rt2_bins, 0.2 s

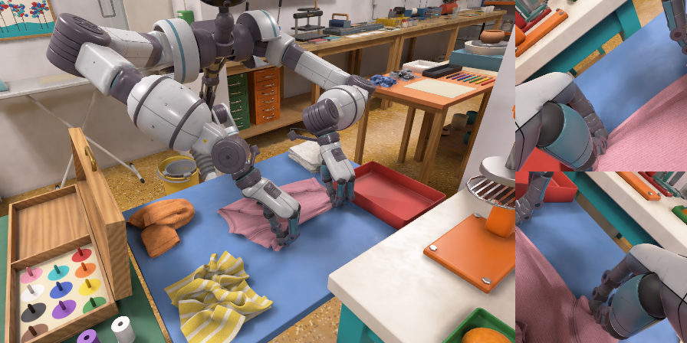R 827 -252 20, -1 1 -100, 91 42 0, 0, tips 22 58 150, 35 66 154, 6 67 153. L 802 -34 19, -1 0 -100, -99 11 1, 0, tips 20 -56 149, 26 -68 153, 6 -65 152. Base. Camera 1323 -623 585, -73 46 -51, 55 83 -5

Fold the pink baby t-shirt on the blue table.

0 127 127 134 127 126 125 255 128 128 128 128 128 128 128 127 128 128 128 130 130 126 128 255 128 128 128 128 128 128 128 128 128 128 128 128
